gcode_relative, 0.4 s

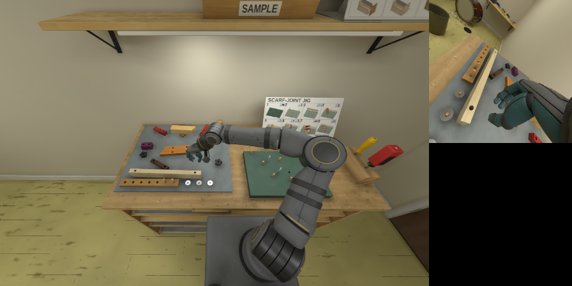R 403 246 988, -2 -6 -100, 37 93 -7, 18, tips 13 24 104, 20 54 105, 5 55 105. Base. Head 0 49. Camera 18 159 1543, 66 0 -75, 0 -100 0

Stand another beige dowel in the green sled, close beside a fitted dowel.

G91 G1 X-35.8 Y86.2 Z-5.1 A2.2 B-0.7 C4.4 S18.6
